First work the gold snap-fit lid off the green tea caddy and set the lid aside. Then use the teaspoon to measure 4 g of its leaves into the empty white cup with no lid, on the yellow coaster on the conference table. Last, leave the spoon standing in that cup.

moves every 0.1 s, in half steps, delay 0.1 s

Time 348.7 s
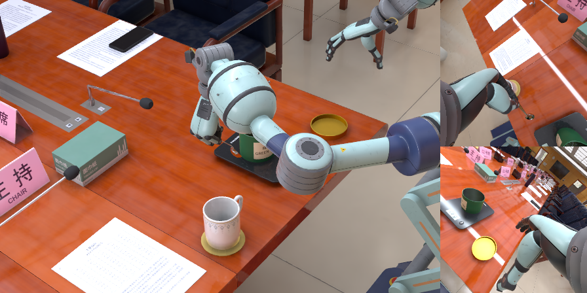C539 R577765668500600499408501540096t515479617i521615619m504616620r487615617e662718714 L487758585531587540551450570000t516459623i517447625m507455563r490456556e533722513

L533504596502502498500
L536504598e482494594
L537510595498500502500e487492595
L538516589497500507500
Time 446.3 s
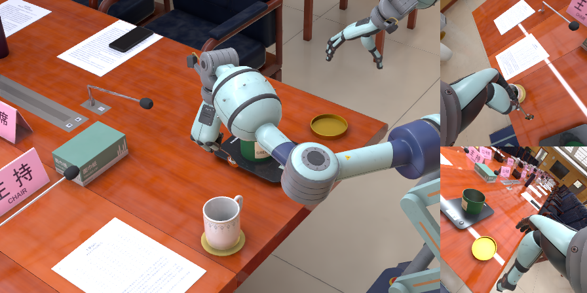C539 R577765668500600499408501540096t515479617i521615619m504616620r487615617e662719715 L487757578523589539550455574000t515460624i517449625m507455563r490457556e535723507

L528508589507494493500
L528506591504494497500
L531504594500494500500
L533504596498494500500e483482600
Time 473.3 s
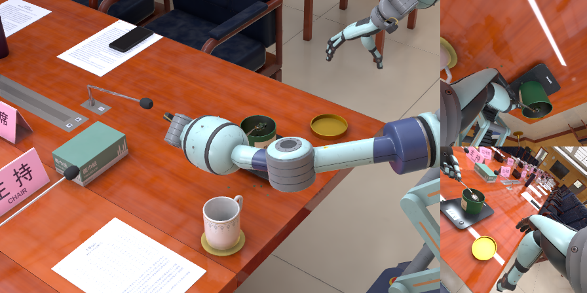C539 R577765668500600499408501540096t515479617i521615619m504616620r487615617e662719715 L498789614572517567501403523000t515459624i516447625m507455563r490457555e528738532

hold
hold
hold
hold
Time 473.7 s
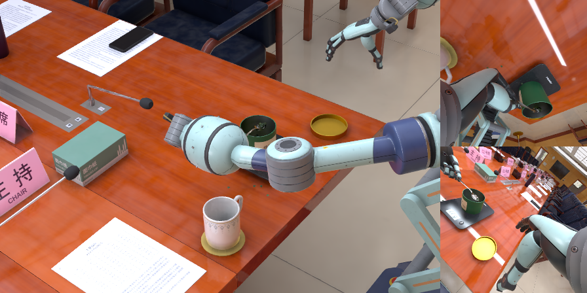C539 R577765668500600499408501540096t515479617i521615619m504616620r487615617e662719715 L498789614572517567501403523000t515459624i516447625m507455563r490457555e528738532

hold
hold
hold
L502482498487504510500
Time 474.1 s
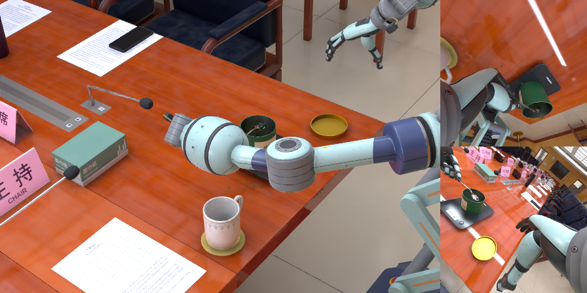C539 R577765668500600499408501540096t515479617i521615619m504616620r487615617e662719715 L498789614572517567501403523000t515459624i516447625m507455563r490457555e528738532

L500466500475508518500e494460552
L501458504468510525500
L503454506464512528500
L507456509462512530500
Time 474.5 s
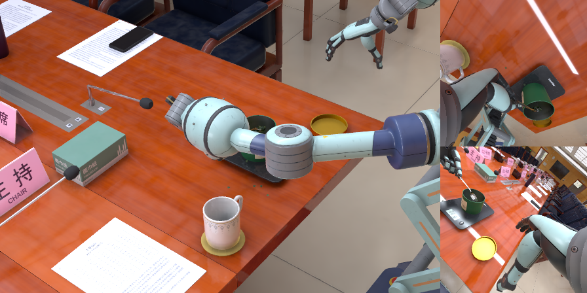C539 R577765668500600499408501540096t515479617i521615619m504616620r487615617e662719715 L498785614572532561511407535000t515459624i516447625m507455563r490457555e528730535

L508458513462512530500
L511468517463512532500
L513476520465514532500
L516484522466516532500e511470585
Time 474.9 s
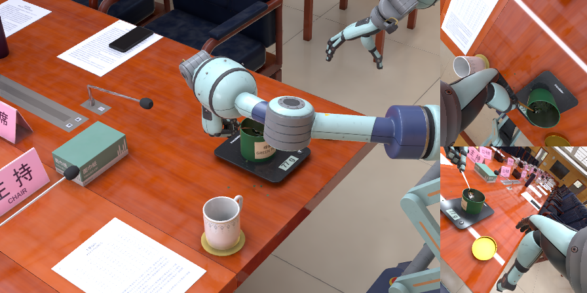C539 R577765668500600499408501540096t515479617i521615619m504616620r487615617e662719715 L498776617564566539538429559000t515459624i516447625m507455563r490457555e528719544

L518492524469516533500e515472581
L518502522474514528500
L519512517481510521500
L518522513488504512500
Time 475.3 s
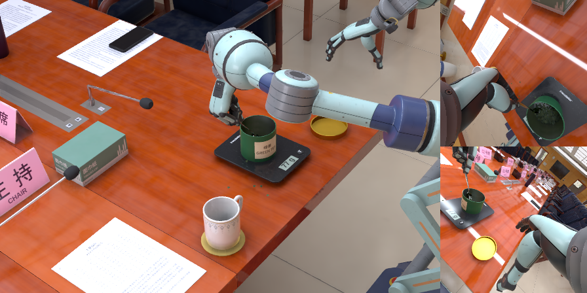C539 R577765668500600499408501540096t515479617i521615619m504616620r487615617e662719714 L500776621549586514560455567000t515459624i516447625m507455563r490457555e531711555

L516526510
L510526502507500493500
L506520497514500484500
L503516495515500481500
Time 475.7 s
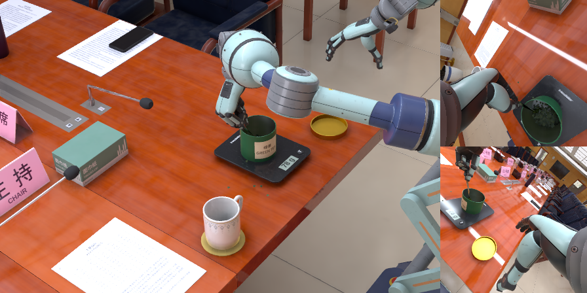C539 R577765668500600499408501540096t515479617i521615619m504616620r487615617e662719715 L503781624546588510562460567000t515459624i516447625m507455563r490457555e531713558

L504514497516500483500
L504512499514500486500
L506510499512500486500
L508512499512500486500
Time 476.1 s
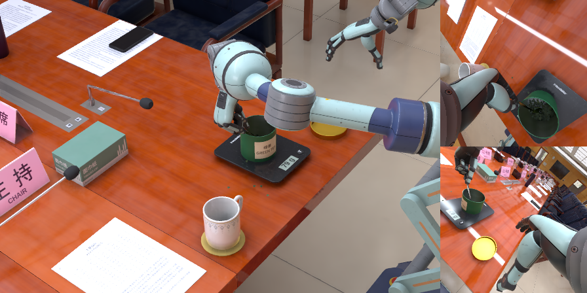C539 R577765668500600499408501540096t515479617i521615619m504616620r487615617e662719715 L503784624557580519556445562000t515459624i516447625m507455563r490457555e529718555

L506510499510500488500
L504506499507500493500
L502500498504500497500
L496496490509500491500
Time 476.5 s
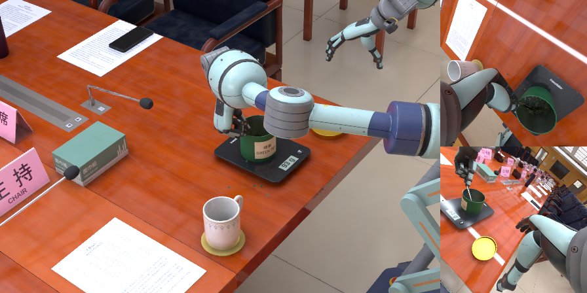C539 R577765668500600499408501540096t515479617i521615619m504616620r487615617e662719715 L504787625564573525551436557000t515459624i516447625m507455563r490457555e529721553

L489494483517500479500
L482498476524500470500
L480502473529498465500
L485508470529492467500
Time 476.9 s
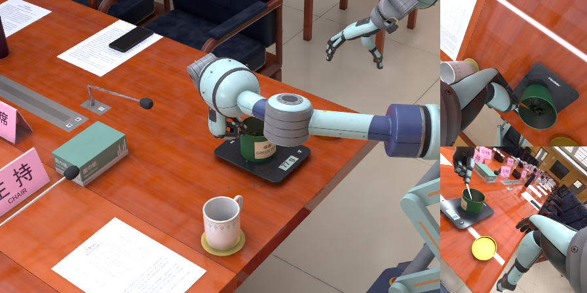C539 R577765668500600499408501540096t515479617i521615619m504616620r487615617e662719715 L502786623573560532541423549000t515459624i516447625m507455563r490457555e528725551

L489510469530488469500
L493512471530486469500
L498514474530486471500
L500514476529486475500
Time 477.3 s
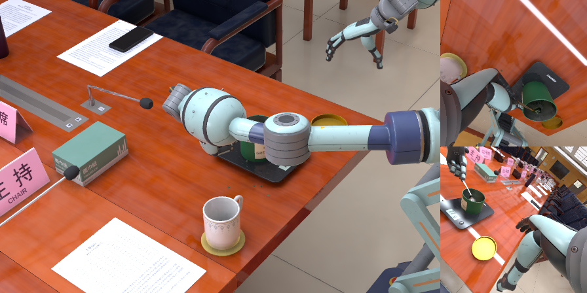C539 R577765668500600499408501540096t515479617i521615619m504616620r487615617e662719715 L498787618582531549516407532000t515459624i516447625m507455563r490457555e528735547

L503514479527486478500
L507512483527486478500e507540521
L510512486527486478500
L511512490525486480500
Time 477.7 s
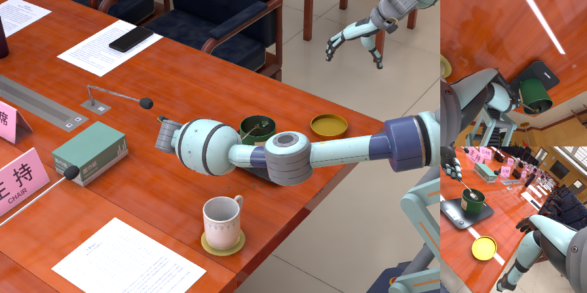C539 R577765668500600499408501540096t515479617i521615619m504616620r487615617e662719715 L497790614579504561496401512000t515459624i516447625m507455563r490457555e528743542

L513512492522486482500
L511504492513492490500
hold
hold
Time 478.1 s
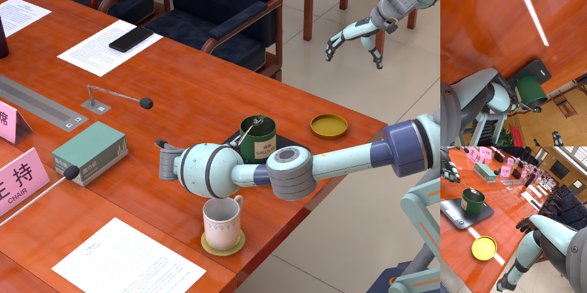C539 R577765668500600499408501540096t515479617i521615619m504616620r487615617e662719715 L497791613573485567483402496000t515459624i516447625m507455563r490457555e530750539

L510496500500500500500
hold
hold
hold
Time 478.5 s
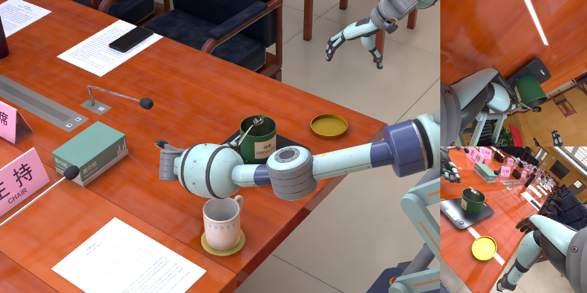C539 R577765668500600499408501540096t515479617i521615619m504616620r487615617e662719715 L497791613573485567483402496000t515459624i516447625m507455563r490457555e530750539

L510496496
hold
hold
hold
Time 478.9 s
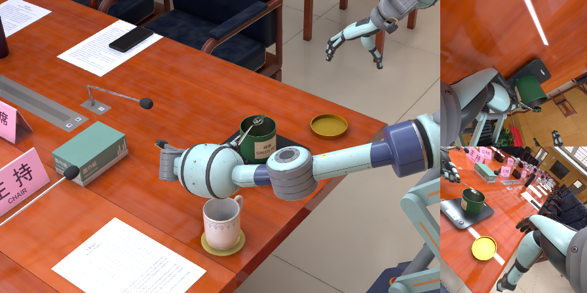C539 R577765668500600499408501540096t515479617i521615619m504616620r487615617e662719715 L497791613573485567483402496000t515459624i516447625m507455563r490457555e530750539

hold
hold
hold
L507470493494498503500
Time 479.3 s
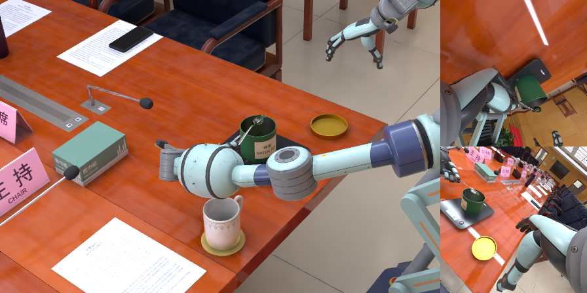C539 R577765668500600499408501540096t515479617i521615619m504616620r487615617e662719715 L497791613573485567483402496000t515459624i516447625m507455563r490457555e530750539

L506444487491494505500
L505430479489492508500
L504432473487492508500
L497446456489492508500
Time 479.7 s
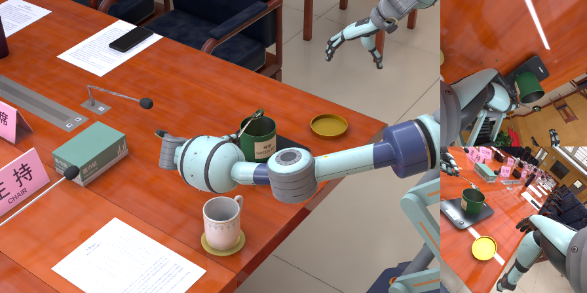C539 R577765668500600499408501540096t515479617i521615619m504616620r487615617e662719715 L497782611571491570486401501000t515459624i516447625m507455563r490457555e530743530

L493464440493490505500
L493480428496488503500
L492490420500488500500
L491496418500488500500
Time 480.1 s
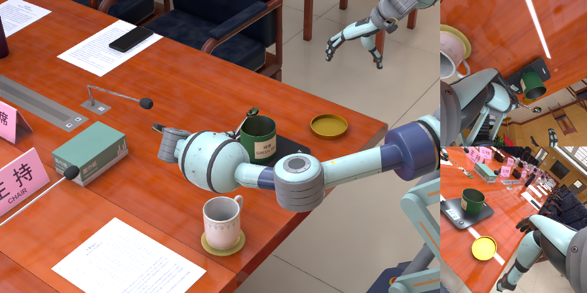C539 R577765668500600499408501540096t515479617i521615619m504616620r487615617e662719715 L495774600565499576490401507000t515459624i516447625m507455563r490457555e532738516

L492496420500490500500
L492496422500490500500
L492498422500488500500
L494496422500488500500
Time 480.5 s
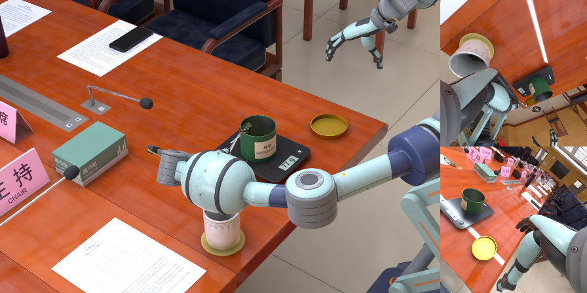C539 R577765668500600499408501540096t515479617i521615619m504616620r487615617e662719715 L492773583558499582489401506000t515459624i516447625m507455563r490457555e537737504

L492494422500490500500
L492496422500490500500
L492498424500488500500
L492498424500488500500
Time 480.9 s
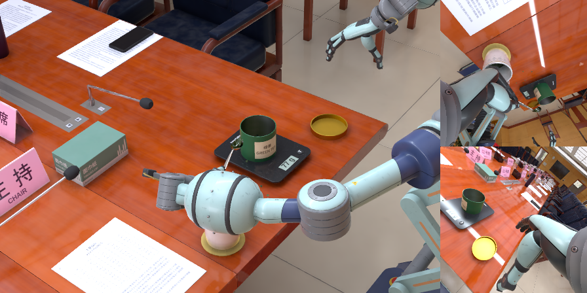C539 R577765668500600499408501540096t515479617i521615619m504616620r487615617e662719715 L489773566551499586489401506000t515459624i516447625m507455563r490457555e542736495

L492498424498490500500
L493502428498492500500
L494508434498492500500
L495512442496494503500
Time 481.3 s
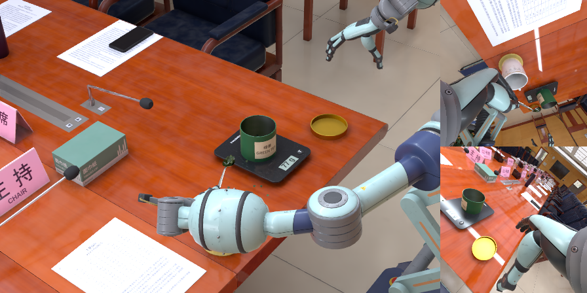C539 R577765668500600499408501540096t515479617i521615619m504616620r487615617e662719715 L486773549543500590488401506000t515459624i516447625m507455563r490457555e546735490

L496516448494498503500
L494518450494500501500
L495520454492500501500
L495518458490502504500
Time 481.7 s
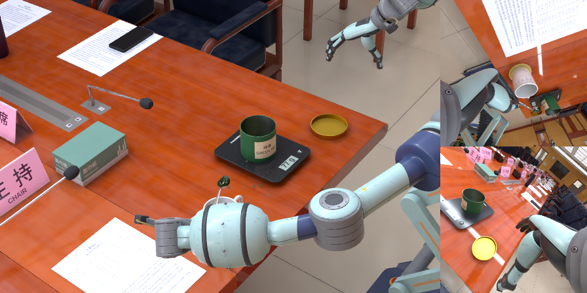C539 R577765668500600499408501540096t515479617i521615619m504616620r487615617e662719715 L484777537541504591489401509000t515459624i516447625m507455563r490457555e546736490

L496512462486502504500e473500537
L497494480479504505500
L496476499469506511500
L499468508465508511500
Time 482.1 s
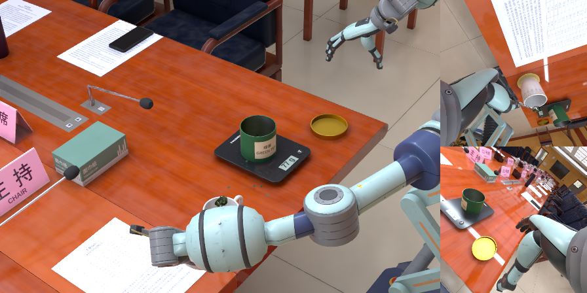C539 R577765668500600499408501540096t515479617i521615619m504616620r487615617e662719715 L482780530542515589493402520000t515459624i516447625m507455563r490457555e544735492

L500466512465508511500
L500468516465508511500
L501470518465508511500
L501472522465508511500
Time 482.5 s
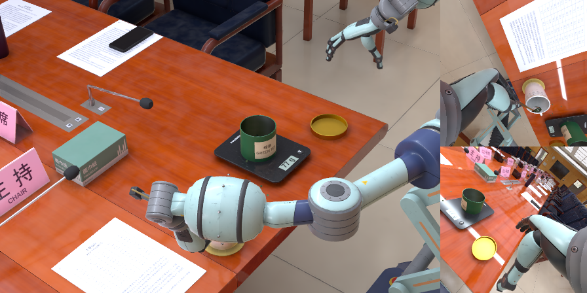C539 R577765668500600499408501540096t515479617i521615619m504616620r487615617e662719715 L481774532545542579503411546000t515459624i516447625m507455563r490457555e545730491

L504474526467508511500
L506476527467508511500
L507478529465508511500
L507480529465508511500
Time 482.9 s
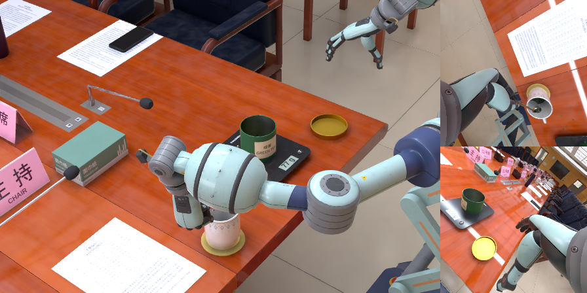C539 R577765668500600499408501540096t515479617i521615619m504616620r487615617e662719715 L481769537544565562514427567000t515459624i516447625m507455563r490457555e543728493

L509482529468508513500
L513482528468508517500
L514484526469508519500
L515486528470508517500e476484542
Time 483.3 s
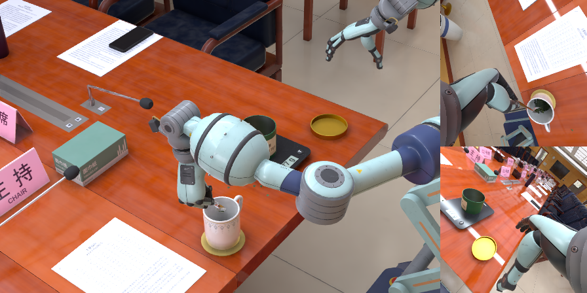C539 R577765668501600499408501540096t515479617i521615619m504616620r487615617e662719715 L482766542538583540526449582000t515459624i516447625m507455563r490457555e541725497

L515490530470508517500e477476544
L515492530469510519500e477470546
L517496530468510517500e479466548
L519500529470508517500e480462552
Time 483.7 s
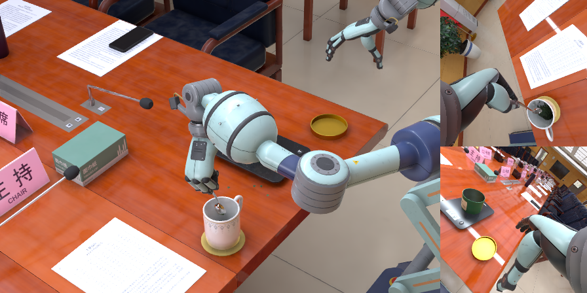C539 R577765668500600499408501540096t515479617i521615619m504616620r487615617e662719715 L484764548527595516537474589000t515459624i516447625m507455563r490457555e539721501

L521500529470508517500e480462556
L518502527474508516500e481464558
L516504522478506514500e482470555
L510502511
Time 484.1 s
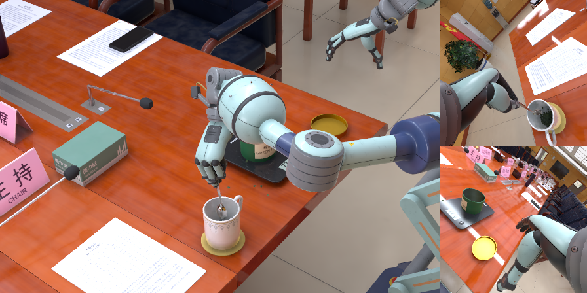C539 R577765668500600499408501540096t515479617i521615619m504616620r487615617e662719714 L487765553516599496544497590000t515459624i516447625m507455563r490457555e537714507

hold
hold
L504500497500500500500
hold
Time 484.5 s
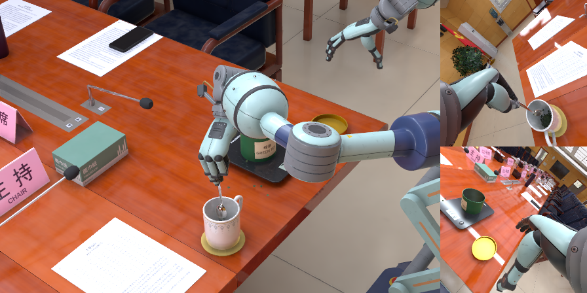C539 R577765668500600499408501540096t515479617i521615619m504616620r487615617e662719714 L488766555512599488546505589000t515459624i516447625m507455563r490457555e537712509

L502500498502500498500
L492512489509500491500
L485524480516502485500
L482532475522502482500
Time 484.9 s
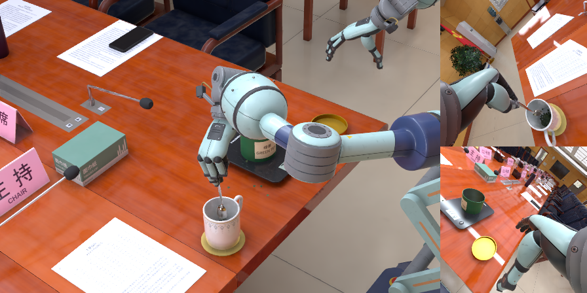C539 R577765668500600499408501540096t515479617i521615619m504616620r487615617e662719715 L487767555515598491546502589000t515459624i516447625m507455563r490457555e537713509

L480534477521500480500
L483534480519500481500
L487532484518502485500
L492528485515500490500
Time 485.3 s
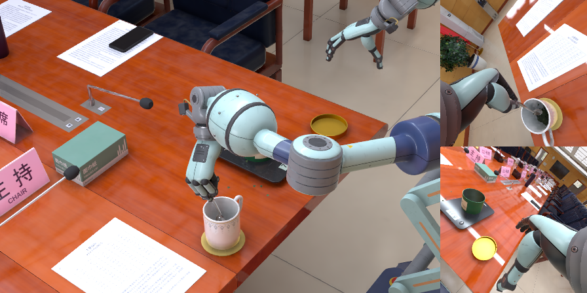C539 R577765668500600499408501540096t515479617i521615619m504616620r487615617e662719715 L483775551529596505545481587000t515459624i516447625m507455563r490457555e537717506

L496522488511500492500
L499520492507500495500
L499520494508500497500
L501510496
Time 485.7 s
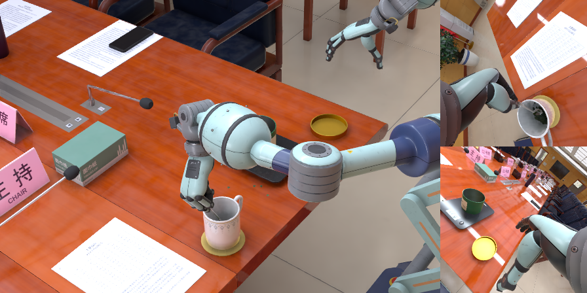C539 R577765668500600499408501540096t515479617i521615619m504616620r487615617e662719715 L481780549536592513544471585000t515459624i516447625m507455563r490457555e537720504

hold
L504498497
hold
hold
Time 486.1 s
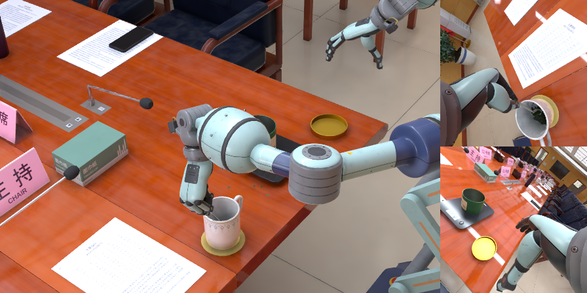C539 R577765668500600499408501540096t515479617i521615619m504616620r487615617e662719715 L481782549536592515544469584000t515459624i516447625m507455563r490457555e538720504

hold
hold
hold
hold
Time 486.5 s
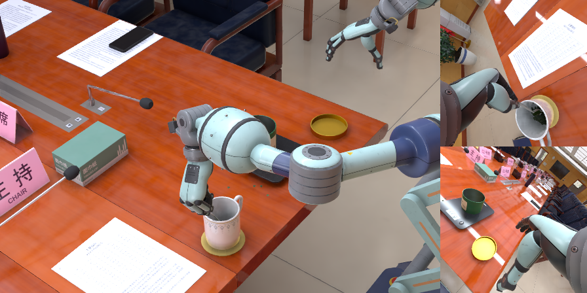C539 R577765668500600499408501540096t515479617i521615619m504616620r487615617e662719715 L481782549536592515544469584000t515459624i516447625m507455563r490457555e538720504

hold
hold
hold
hold
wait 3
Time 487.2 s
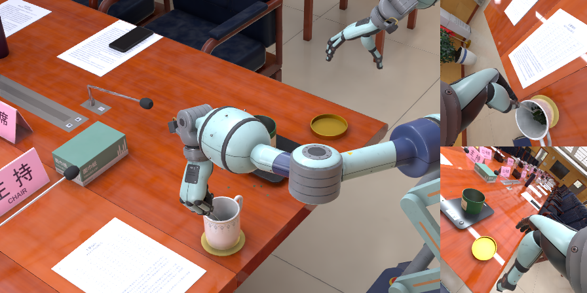C539 R577765668500600499408501540096t515479617i521615619m504616620r487615617e662719715 L481782549536592515544469584000t515459624i516447625m507455563r490457555e538720504

hold
hold
hold
hold
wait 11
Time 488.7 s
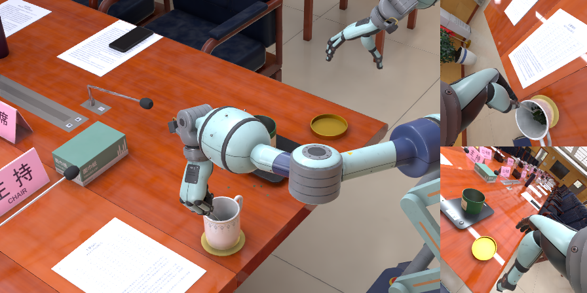C539 R577765668500600499408501540096t515479617i521615619m504616620r487615617e662719715 L481782549536592515544469584000t515459624i516447625m507455563r490457555e538720504

hold
hold
hold
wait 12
L502502498
